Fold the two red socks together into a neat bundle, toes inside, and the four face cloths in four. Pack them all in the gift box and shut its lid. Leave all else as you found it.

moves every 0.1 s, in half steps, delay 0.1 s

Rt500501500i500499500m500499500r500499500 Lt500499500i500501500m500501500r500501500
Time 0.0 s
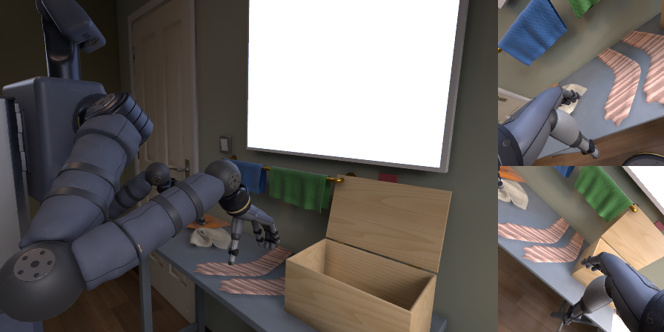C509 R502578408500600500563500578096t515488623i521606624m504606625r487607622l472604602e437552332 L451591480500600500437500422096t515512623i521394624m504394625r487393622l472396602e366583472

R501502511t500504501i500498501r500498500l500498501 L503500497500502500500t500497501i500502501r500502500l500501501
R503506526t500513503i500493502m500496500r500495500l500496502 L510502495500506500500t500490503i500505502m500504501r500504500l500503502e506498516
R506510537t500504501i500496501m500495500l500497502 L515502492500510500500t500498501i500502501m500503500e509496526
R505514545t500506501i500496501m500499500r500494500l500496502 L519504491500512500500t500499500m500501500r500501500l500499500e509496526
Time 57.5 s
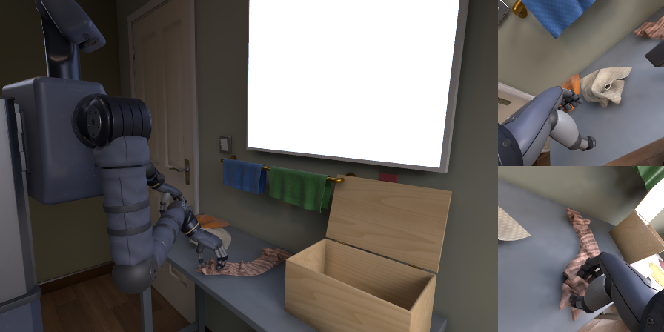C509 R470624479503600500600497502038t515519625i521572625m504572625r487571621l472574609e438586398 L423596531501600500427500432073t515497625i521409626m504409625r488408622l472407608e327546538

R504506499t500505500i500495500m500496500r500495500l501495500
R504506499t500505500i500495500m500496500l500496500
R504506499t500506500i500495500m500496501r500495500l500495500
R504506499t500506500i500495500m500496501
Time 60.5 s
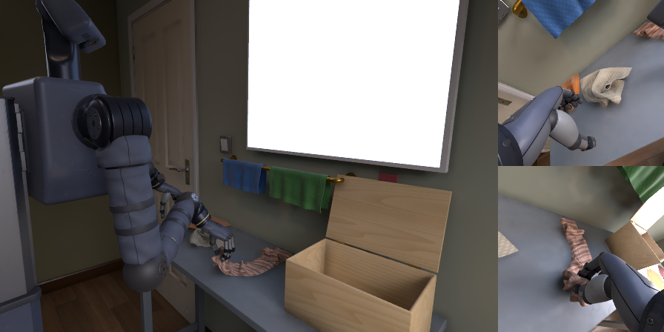C509 R480615479503600500600497505002t516539624i521556625m504556625r487551622l472552610e444585399 L423595531501600500427500432073t515497625i521409626m504409625r488408622l472407608e327546538

R535464500499486502500i499488495
R537466501499486502500
R537468501500486500500e541490495
R537472501500484500500
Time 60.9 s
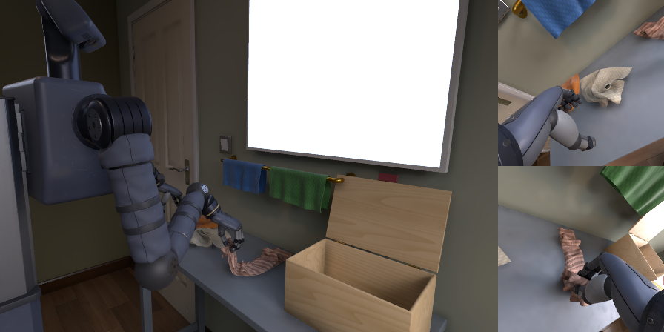C509 R488606479502600500599498516002t516539624i521556625m504556625r487551622l472552610e453583399 L424596531501600500427500432073t515497625i521409626m504409625r488408622l472407608e327546538

R539476501499484502500
R539478503499484502500
R536480504501484502500
R534484504502486501500
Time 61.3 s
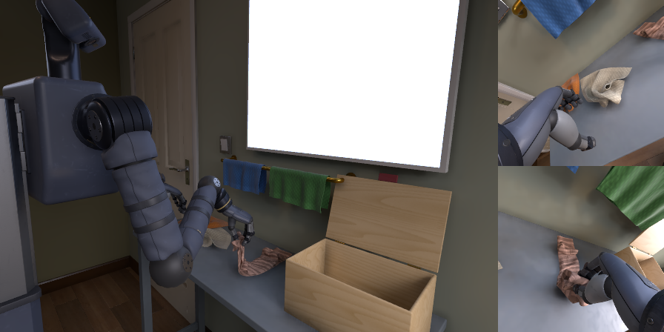C509 R496601479501600499596499527002t517539624i521556625m504556625r487551622l472552610e459582398 L424596531501600500427500432073t515497625i521409626m504409625r488408622l472407608e327546538

R529486502500488500500
R523490500500490500500
R515494500500494500500
hold
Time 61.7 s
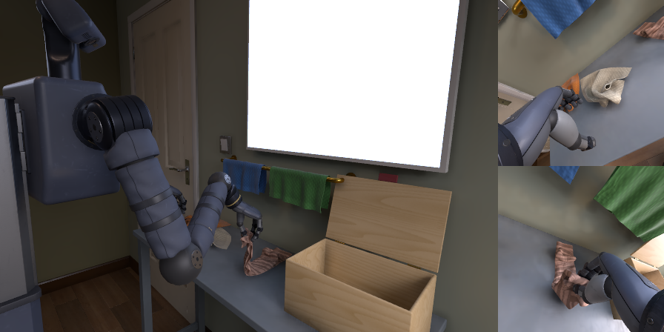C509 R503598480501600500593500536002t517539624i521556625m504556624r487551622l472552610e465579397 L424596531501600500427500432073t515497625i521409626m504409625r488408622l472407608e327546538

hold
hold
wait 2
R507502504499496502500
R514506508499492502500
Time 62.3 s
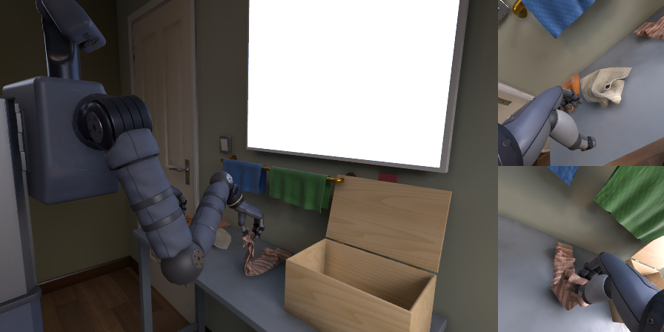C509 R503598480501600500593500537002t517539624i521556625m504556624r487551622l472552610e465579397 L424596531501600500427500432073t515497625i521409626m504409625r488408622l472407608e327546538

R519508512499490502500
R521510513499488504500
R523510513499486504500
R527512516499484504500
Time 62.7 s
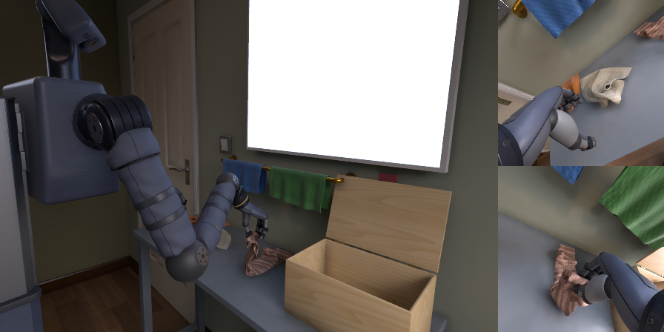C509 R506600483498600499590502544002t517539624i521556625m504556624r487551622l472552610e468578398 L424596531501600500427500432073t515497625i521409626m504409625r488408622l472407608e327546538

R525516520498484506500
R525518522498484506500
R526522524496484505500
R526526526496484505500
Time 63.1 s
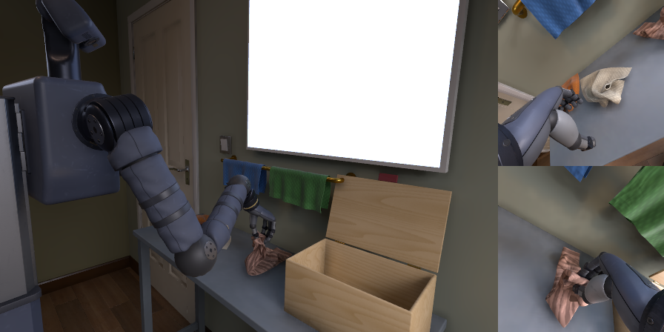C509 R512603487495600497584506554002t517539624i521556625m504555624r487551622l472552610e472576400 L424596531501600500427500432073t515497625i521409626m504409625r488408622l472407608e327546538

R524530526496484507500
R522532523496486507500
R520530523496488505500
R517528522496488505500
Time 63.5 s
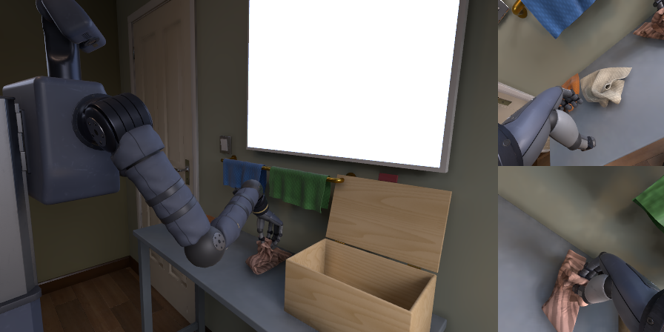C509 R517610492490599492576513563002t518539624i521556625m504555624r487551622l472552610e477573406 L424596531501600500427500432073t515497625i521409626m504409625r488408622l472407608e327546538

R513528519497490503500
R513526514498492501500
R511522512499494502500
R508518509499494502500
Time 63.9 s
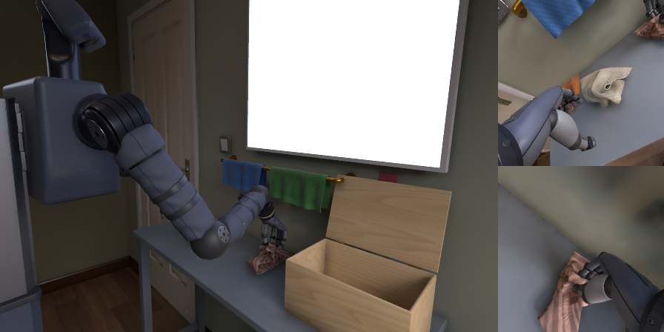C509 R521617497488599488570517569002t518539624i521556625m504555624r487551622l472552610e479571412 L424596531501600500427500432073t515497625i521409626m504409625r488408622l472407608e327546538

R505510504
hold
hold
hold
hold
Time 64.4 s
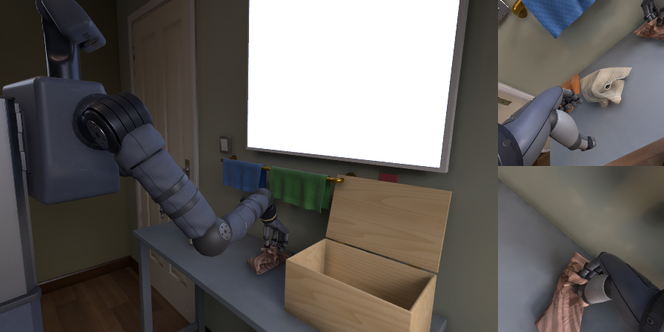C509 R522618497488598488569518571002t518539624i521556625m504555624r487551622l472552610e479571413 L424596531501600500427500432073t515497625i521409626m504409625r488408622l472407608e327546538

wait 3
R503500505502500499500
R506500508503500497500
R508500509504500495500t499515494i500491497m500497499r500501500l500502500
R507500506504500495500t498505498i500498499m500501500r500506500l500505500
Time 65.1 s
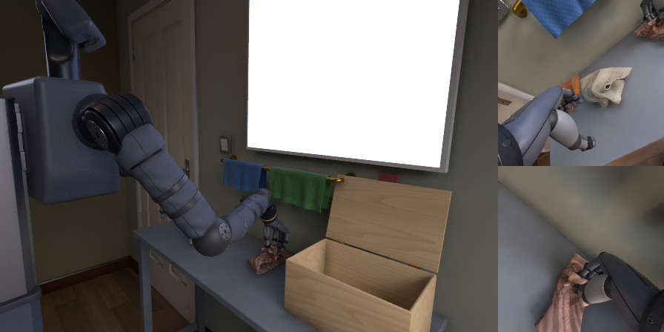C509 R523618498489599489569516571002t518539624i521556625m504555624r487551622l472552610e479571413 L424596531501600500427500432073t515497625i521409626m504409625r488408622l472407608e327546538

R503500503503500497500t497497500i500502500m500503501r500508500l501506500
R503498503503500497500t497495500i500504500m500505501r500508500l500508500
R503498503503500497500t497493501i500506500m500507501r500507500
R503498503503500497500t498494500m500504500l500506500
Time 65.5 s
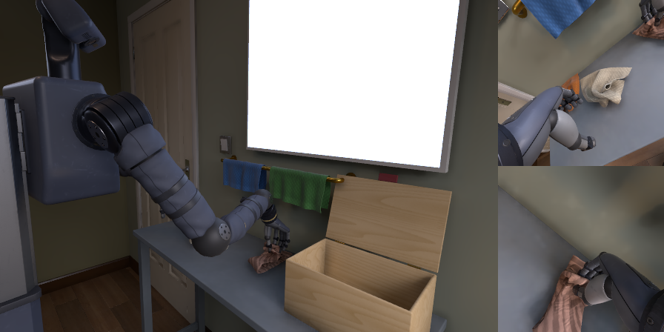C509 R524618500492599491569512571007t516536624i521558625m504558625r487558622l473559610e479571413 L424596531501600500427500432073t515497625i521409626m504409625r488408622l472407608e327546538

R503498503503500497500t500494500i500505500m500505500r500506500l500507500
R503498503t501497500i500502500m500502500r500503500l500505500
R503498503502500499500t501495500i500505500m500505500r500506500l500506500
R503500505505500497500t500497500i500503500r500504500
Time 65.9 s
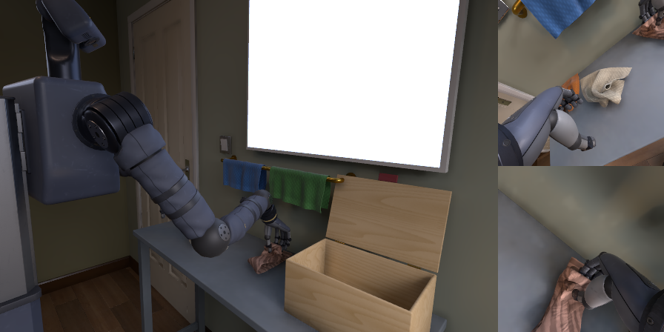C509 R525618500494600493570509571020t515529624i521564625m504564625r487565622l472567610e479571412 L424596531501600500427500432073t515497625i521409626m504409625r488408622l472407608e327546538

R503500505t500496500i500505500m500505500r500505500l500505500
R503500503503500497500
R505498506504500495500t500497500i500503500m500503500r500503500
R507500506503500497500t500497500i500502500m500503500r500502500l500502500
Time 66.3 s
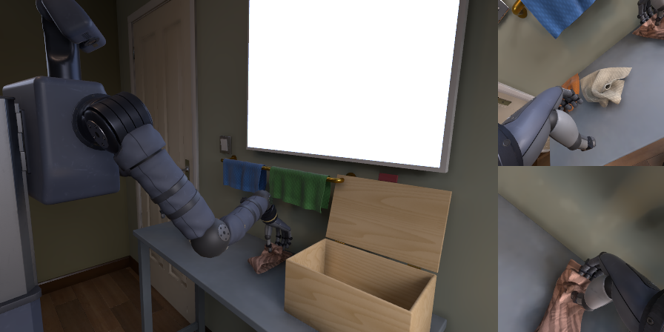C509 R526618501496600496570506571029t515525624i521569625m504569625r487570622l472572610e478571412 L424596531501600500427500432073t515497625i521409626m504409625r488408622l472407608e327546538

R508500509505500497500
R510500509506500495500t500498500i500502500r500501500l500502500
R510500509504500495500i500501500r500501500
R508498509504500495500
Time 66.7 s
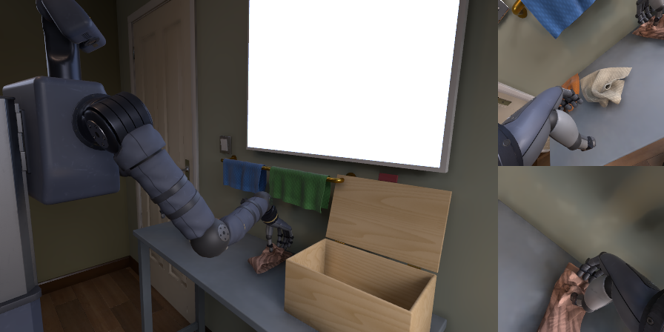C509 R527618503499600499570501572035t515522624i521571625m504572625r487572622l472574610e478571413 L424596531501600500427500432073t515497625i521409626m504409625r488408622l472407608e327546538

R506500508505500497500
R507502506505500497500
R507502504503500497500
R505506504503500497500
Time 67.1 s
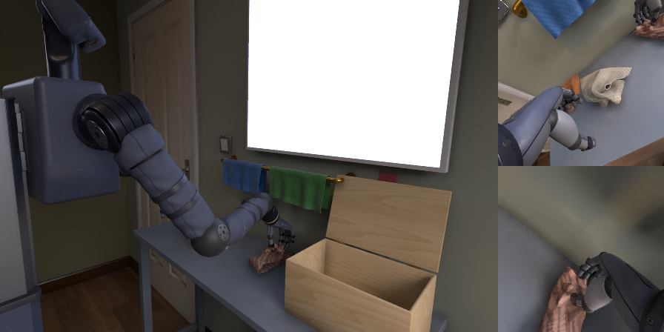C509 R529618505502600502570497572036t515521624i521572625m504572625r487573622l472575610e478571413 L424596531501600500427500432073t515497625i521409626m504409625r488408622l472407608e327546538

R503510503504500495500
R502512501
R500508500502500499500
hold
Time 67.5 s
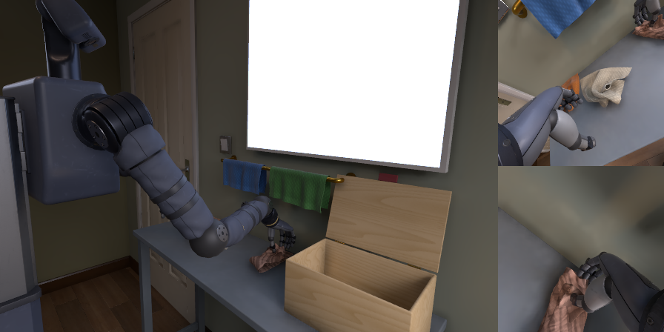C509 R530620506504600504570494572036t515521624i521572625m504572625r487573622l472575610e477572413 L424596531501600500427500432073t515497625i521409626m504409625r488408622l472407608e327546538

hold
hold
hold
R500484500
R500470500498500501500t501500500
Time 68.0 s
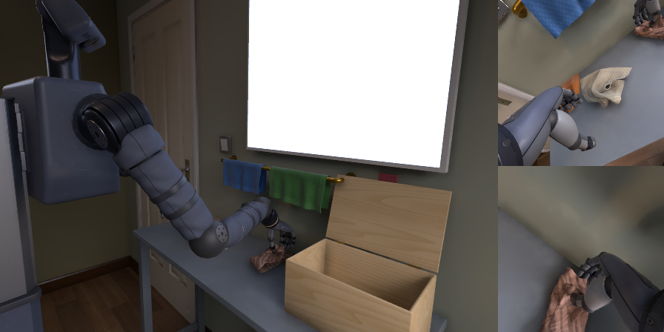C509 R530620506505600505570493572036t515521624i521572625m504572625r487573622l472575610e477572413 L424596531501600500427500432073t515497625i521409626m504409625r488408622l472407608e327546538

R499466498
R497470497498500501500i500501500
R495474494
R492478491500502500500t500498500i500502500m500502500r500502500l500502500
